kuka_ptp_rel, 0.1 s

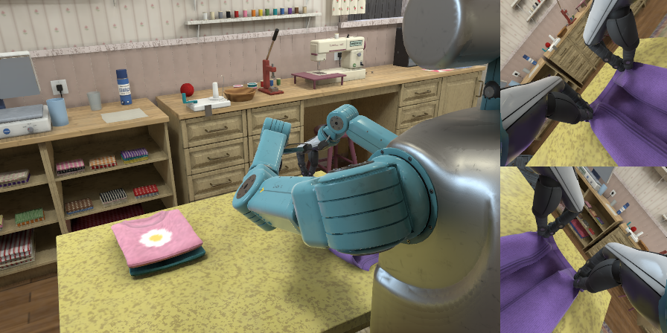R joints 66 3 -26 65 19 -75 8, 700 -98 50, 2 0 -100, 96 28 2, 0, tips 16 39 125, 22 49 125, 6 49 125. L joints 76 1 -49 56 29 -68 25, 700 26 49, 2 0 -100, -96 27 -2, 0, tips 15 -42 125, 21 -48 125, 6 -49 125. Torso joints 219. Base. Camera -225 536 547, 83 -40 -38, -45 -89 -5

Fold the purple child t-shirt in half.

R: PTP_REL {A1 0.08, A2 1.38, A3 -1.53, A4 2.20, A5 1.32, A6 -0.50, A7 1.52}
L: PTP_REL {A1 -0.22, A2 0.67, A3 -0.02, A4 2.43, A5 -0.45, A6 -1.08, A7 0.88}
